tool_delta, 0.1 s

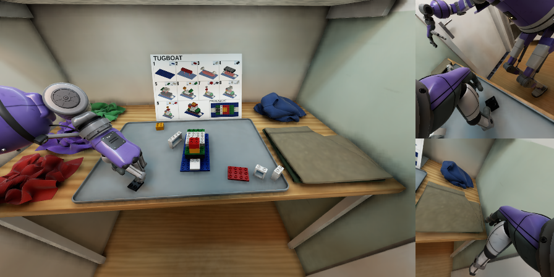R 451 204 160, 0 100 0, 48 0 88, 96, tips 15 -12 123, 21 106 124, 4 106 125, -13 107 122. L -211 327 227, 0 100 0, -92 0 39, 26, tips 16 -17 108, 16 -74 107, 6 -43 74, -10 -40 66. Base. Head 21 39. Camera 369, 0 63 77, 100 0 0

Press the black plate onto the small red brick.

R500500500 L499500503500500500499t500499499i500499500m500500500r500500500
